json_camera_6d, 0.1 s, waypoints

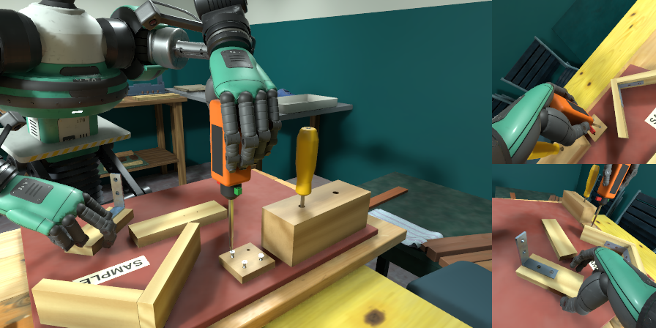R -255 116 513, 13 76 64, 98 -2 -17, 58, tips 15 10 124, 24 83 126, 7 83 125, -10 40 66, -22 39 59. L -23 -13 423, -3 94 34, -31 -33 89, 34, tips 26 -25 124, 20 -76 125, 4 -71 125, -12 -67 121, -28 -71 109. Base. Camera 312, 0 -94 -33
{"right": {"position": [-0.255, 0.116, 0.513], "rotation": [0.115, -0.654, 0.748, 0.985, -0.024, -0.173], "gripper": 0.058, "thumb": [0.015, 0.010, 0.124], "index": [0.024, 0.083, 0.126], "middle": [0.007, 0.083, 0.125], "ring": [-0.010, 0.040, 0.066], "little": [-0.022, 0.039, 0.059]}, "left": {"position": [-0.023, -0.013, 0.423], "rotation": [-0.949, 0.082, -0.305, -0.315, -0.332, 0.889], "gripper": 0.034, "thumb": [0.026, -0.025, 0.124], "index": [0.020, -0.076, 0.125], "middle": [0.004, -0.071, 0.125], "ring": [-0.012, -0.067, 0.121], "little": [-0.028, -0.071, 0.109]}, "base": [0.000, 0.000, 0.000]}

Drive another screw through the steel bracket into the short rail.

{"right": {"position": [-0.255, 0.116, 0.513], "rotation": [0.120, -0.655, 0.746, 0.984, -0.019, -0.175], "gripper": 0.057, "thumb": [0.015, 0.011, 0.125], "index": [0.024, 0.083, 0.126], "middle": [0.006, 0.084, 0.125], "ring": [-0.010, 0.040, 0.066], "little": [-0.021, 0.039, 0.059]}, "left": {"position": [-0.022, -0.014, 0.422], "rotation": [-0.949, 0.082, -0.305, -0.314, -0.332, 0.889], "gripper": 0.018, "thumb": [0.025, -0.067, 0.104], "index": [0.021, -0.053, 0.119], "middle": [0.004, -0.058, 0.120], "ring": [-0.012, -0.065, 0.121], "little": [-0.028, -0.071, 0.109]}, "base": [0.000, -0.001, 0.000]}
